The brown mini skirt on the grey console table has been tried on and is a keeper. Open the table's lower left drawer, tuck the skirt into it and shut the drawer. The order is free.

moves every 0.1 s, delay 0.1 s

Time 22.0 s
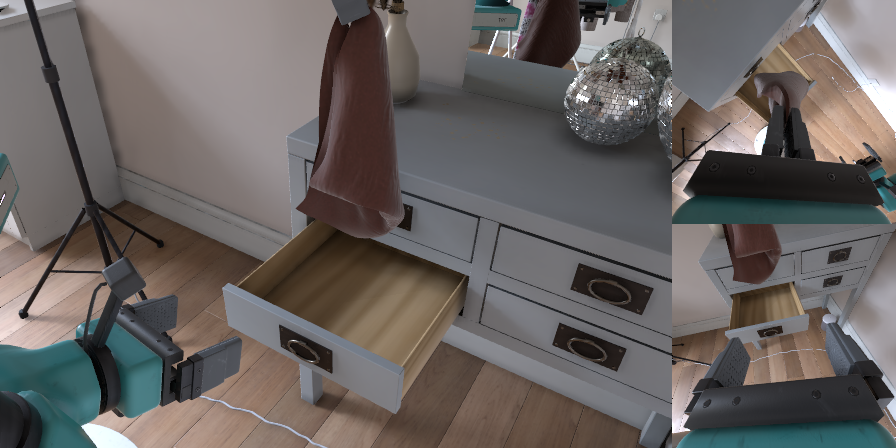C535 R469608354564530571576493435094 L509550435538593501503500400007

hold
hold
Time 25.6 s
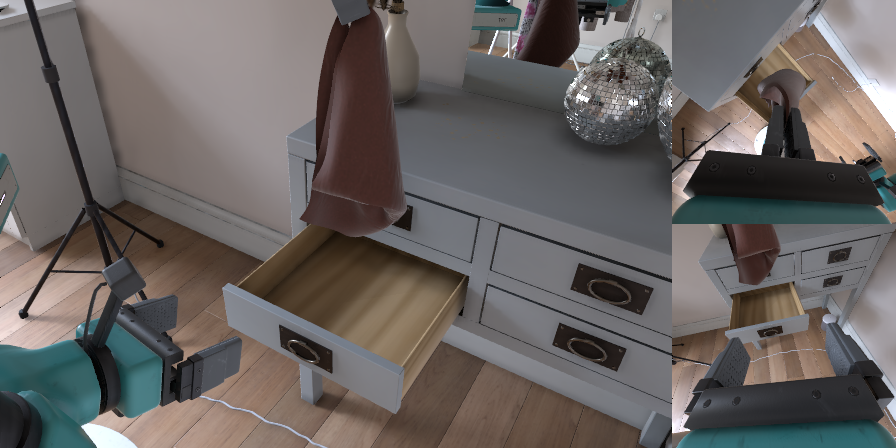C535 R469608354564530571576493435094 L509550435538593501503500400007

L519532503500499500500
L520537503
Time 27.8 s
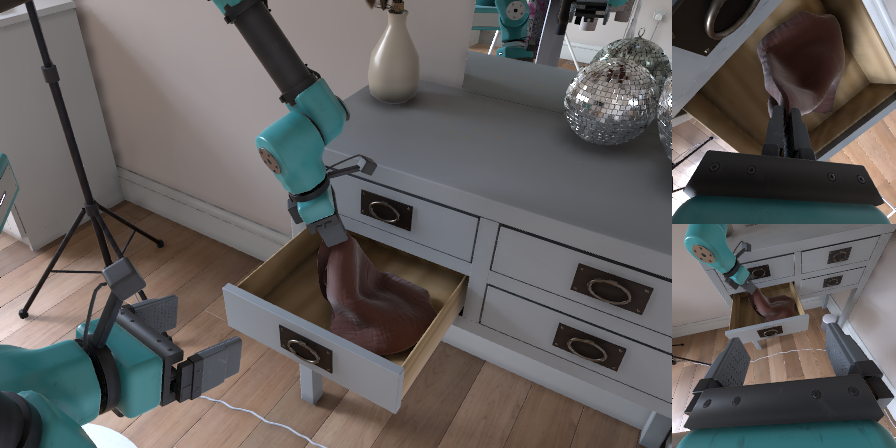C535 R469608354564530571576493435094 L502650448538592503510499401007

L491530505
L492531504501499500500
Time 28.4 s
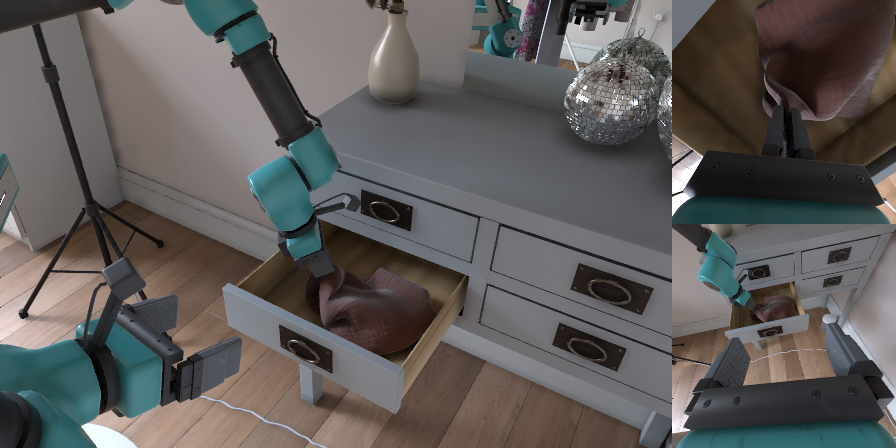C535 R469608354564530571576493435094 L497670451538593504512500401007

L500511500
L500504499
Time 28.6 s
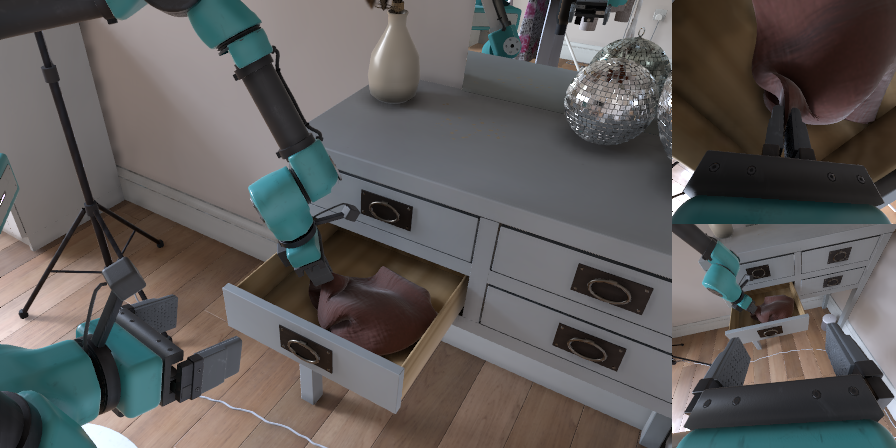C535 R469608354564530571576493435094 L497674451537593505512500401007

hold
hold
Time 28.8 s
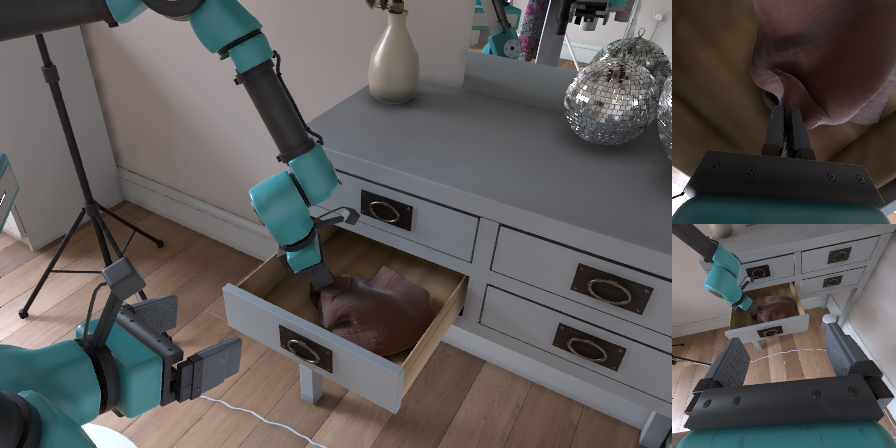C535 R469608354564530571576493435094 L497676451538593505512500401007

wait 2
L500500500500500500528
hold
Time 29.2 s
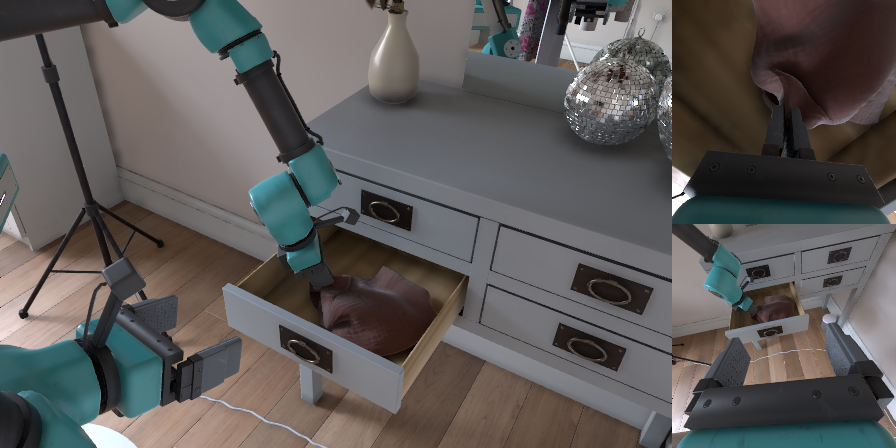C535 R469608354564530571576493435094 L497676451538593505512500401007

hold
hold
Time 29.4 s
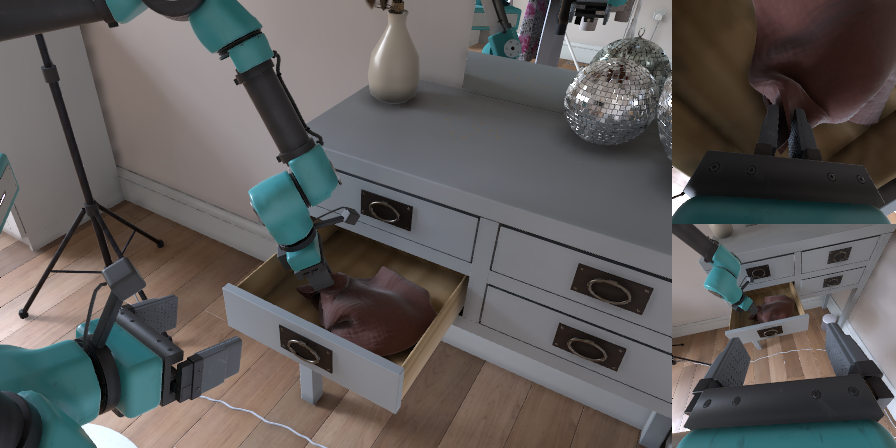C535 R469608354564530571576493435094 L497676451538593505512500401021

hold
hold
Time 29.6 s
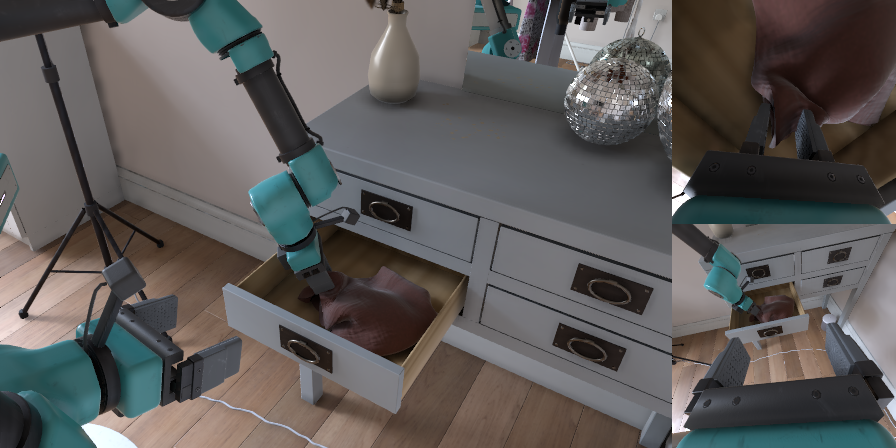C535 R469608354564530571576493435094 L497676451538593505512500401035

L500499500
L499490499
L498479498
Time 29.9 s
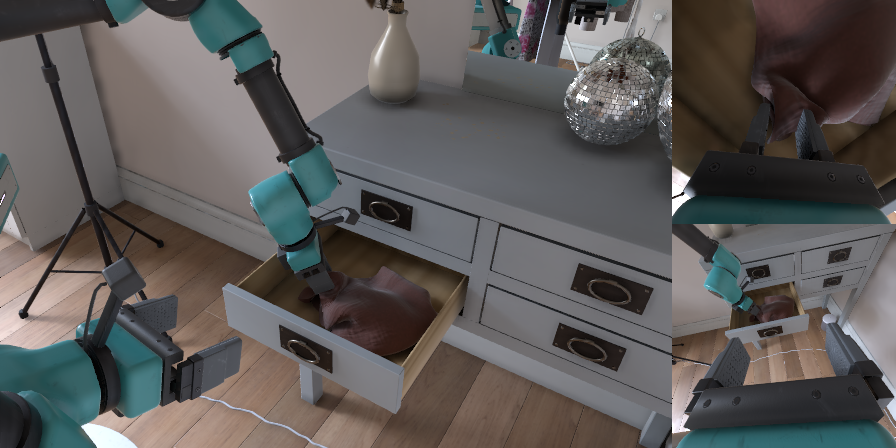C535 R469608354564530571576493435094 L497676451538593505512500401035

L497468496
L494462492501499499500
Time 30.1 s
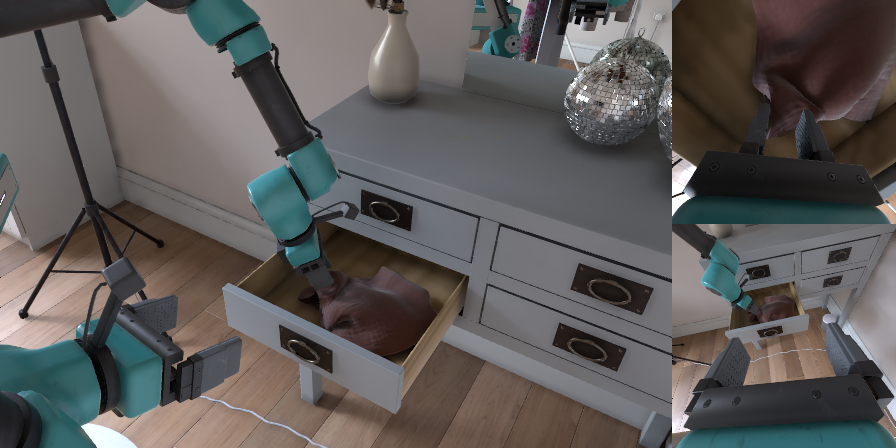C535 R469608354564530571576493435094 L496671451538593505512500401035

L490461486504499497500
L484463480506499495500
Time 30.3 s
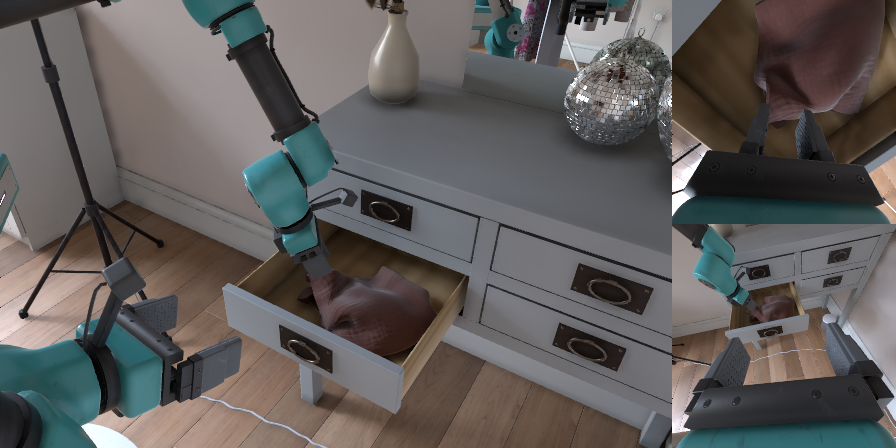C535 R469608354564530571576493435094 L495663449538592505512501401035

L479469475509498493500
L477475471511498491500
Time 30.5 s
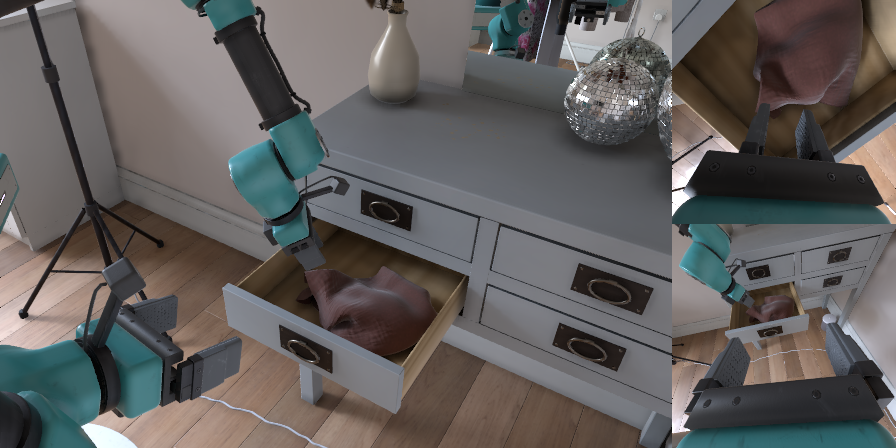C535 R469608354564530571576493435094 L492655445542590510513505401035

L478481471510498491500
L479486475509498492500
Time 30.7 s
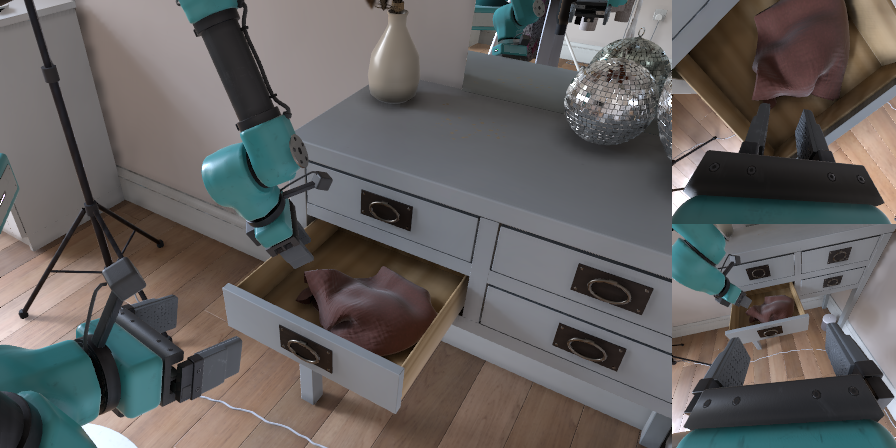C535 R469608354564530571576493435094 L487649439547586517515511402035

L483490480508499494500
L488494486506499496500
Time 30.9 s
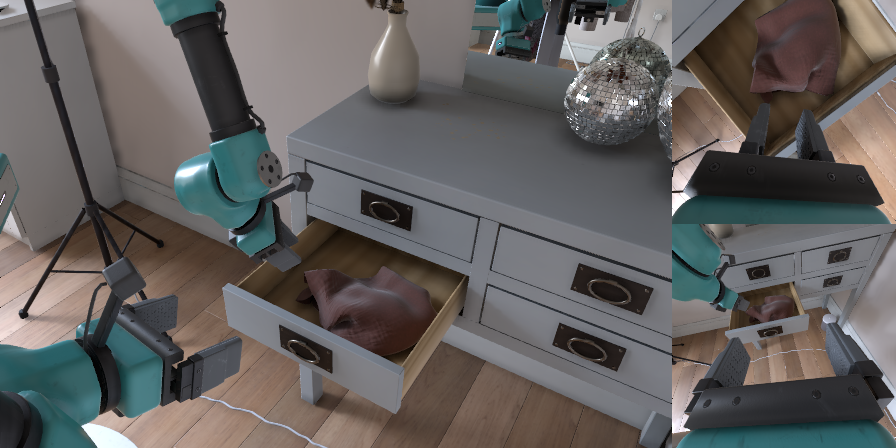C535 R469608354564530571576493435094 L482646434552582523517517403035

L494497493
hold
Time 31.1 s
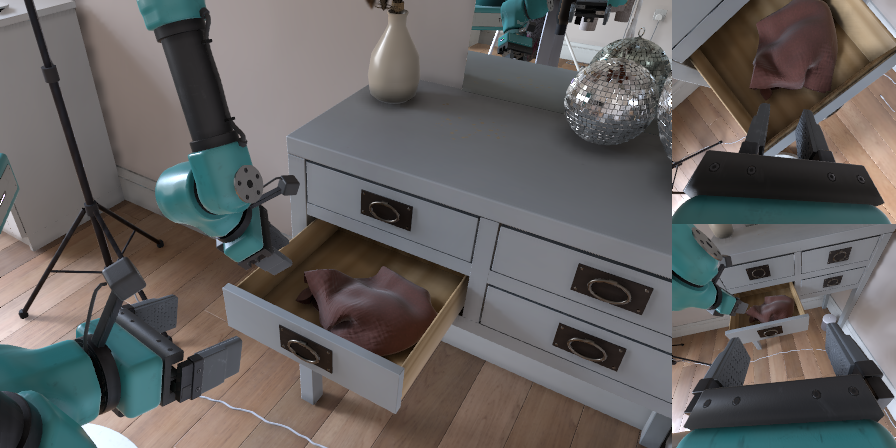C535 R469608354564530571576493435094 L480644430555579528518521404035

hold
hold
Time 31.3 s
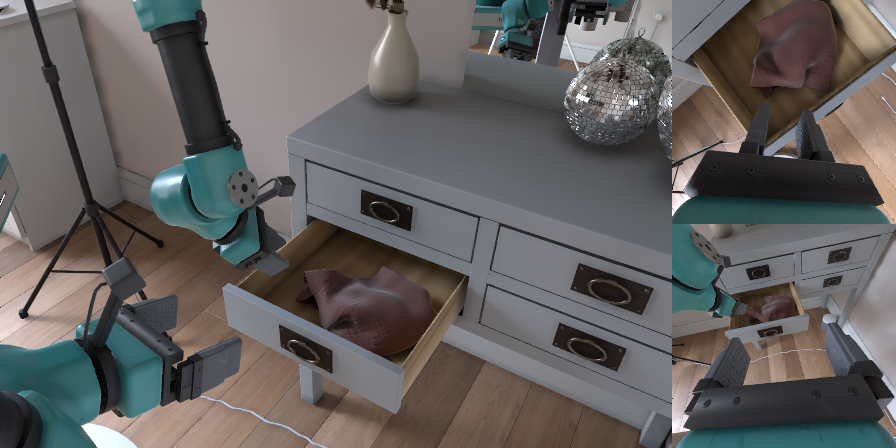C535 R469608354564530571576493435094 L479644430555579528519521404035

L494505495504500497465
L488511489507499494500
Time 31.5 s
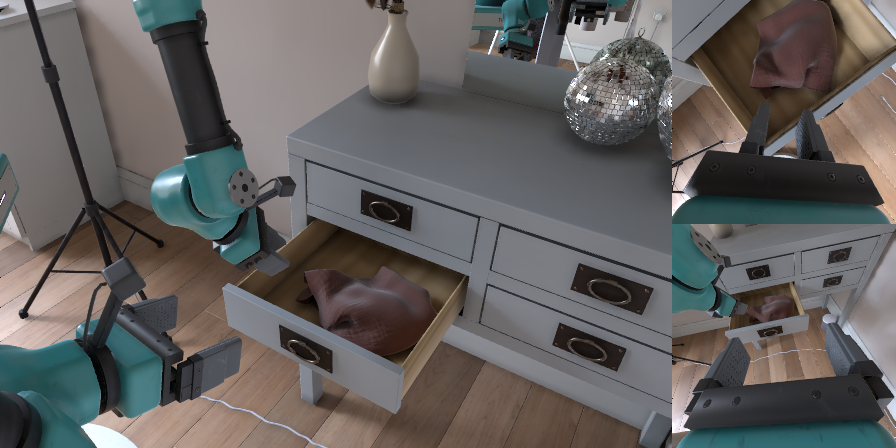C535 R469607354564530571576493435094 L479644430555578529519522404035

L481517482510498491500
L476522479513498489500
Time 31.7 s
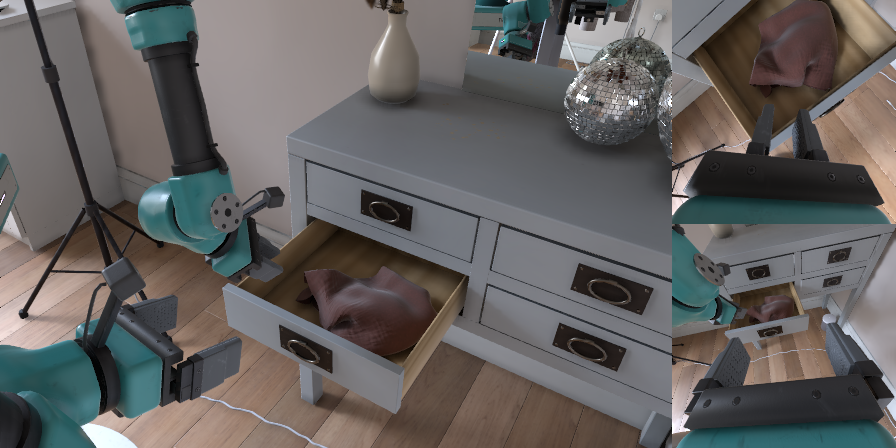C535 R469607354564530571576493435094 L476647427559573534521527406021

L474527477514498489500
L475533478513498489500
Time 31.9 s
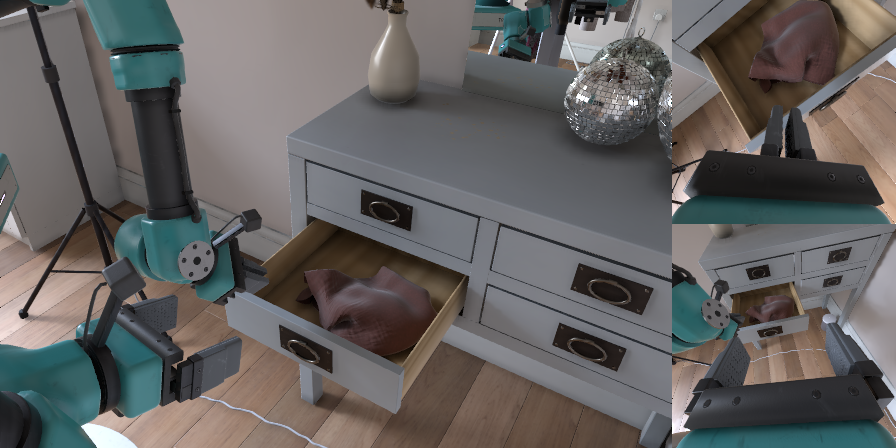C535 R469607354564530571576493435094 L470652422564564542525534409003

L480541483511498491500
L487547489507499494500
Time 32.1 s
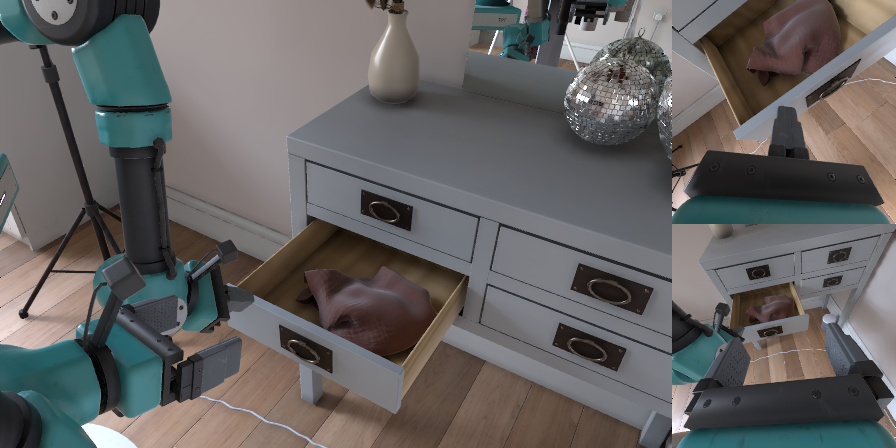C535 R469608354564530571576493435094 L465660417568555548529540413000

L495545497503499497500
L502538504
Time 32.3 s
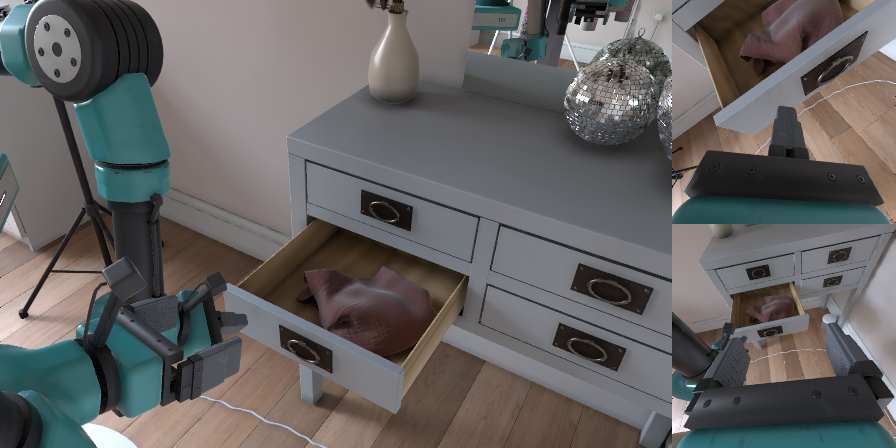C535 R469608354564530571576493435094 L463670416569550551531543415000

L508524512
L512513518
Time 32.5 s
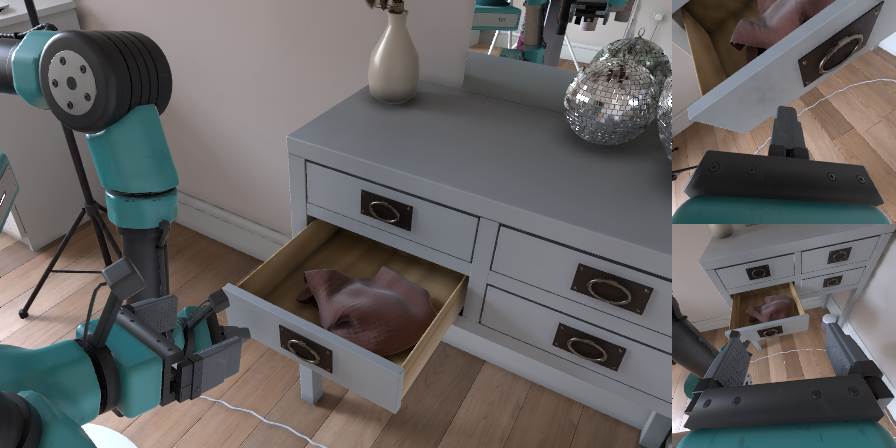C535 R469608354564530571576493435094 L464678417569550552532543416000

L515505522
L516501525
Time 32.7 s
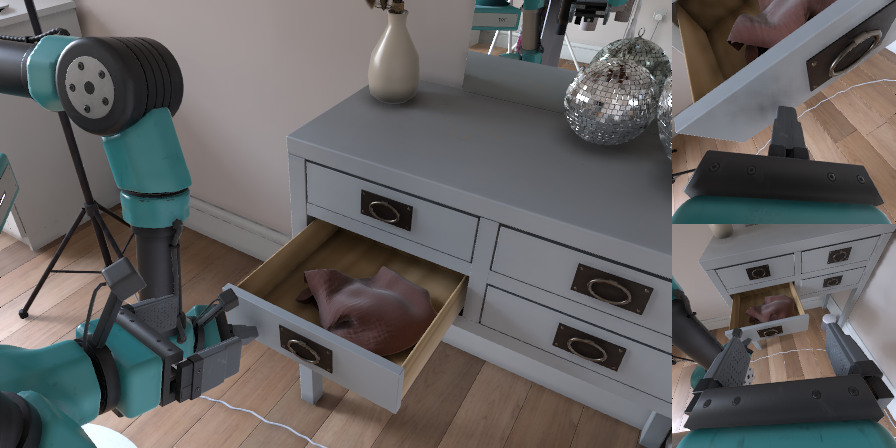C535 R469608354564530571576493435094 L466679420569550552532543416000

L520499532
L525499539
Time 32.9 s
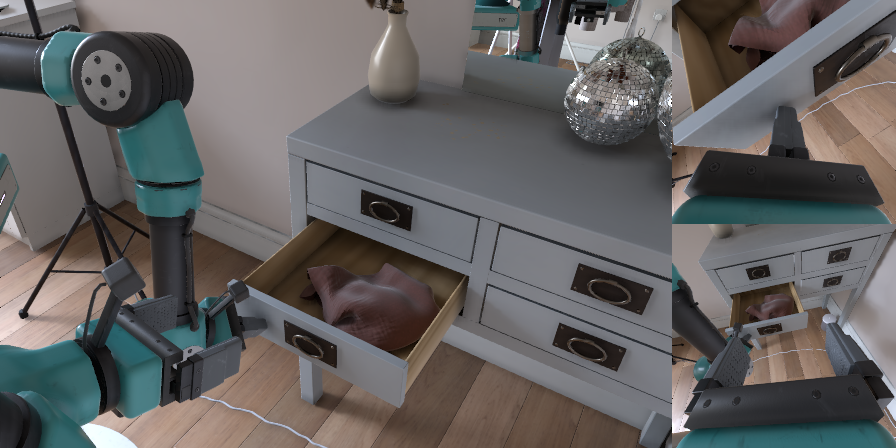C535 R469607354564530571576493435094 L471680427570550551532543415000

L528499542
L529499543
